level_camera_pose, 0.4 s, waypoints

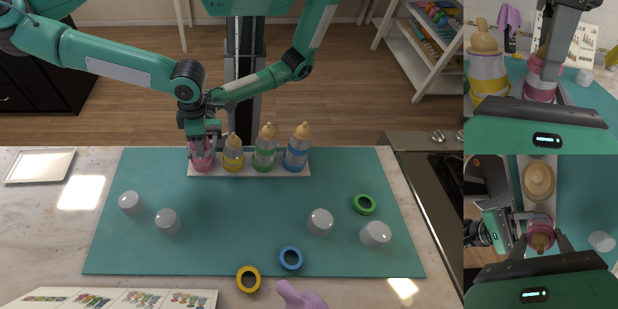R -101 556 457, 0 100 -1, 11 -1 -99, 59. L -101 601 452, -2 4 -100, -100 0 2, 58. Base. Camera 668, -2 80 60, 100 2 0
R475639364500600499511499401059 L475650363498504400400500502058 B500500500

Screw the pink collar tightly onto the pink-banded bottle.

R475639365500600500435500424053 L475650363498503400400500502050
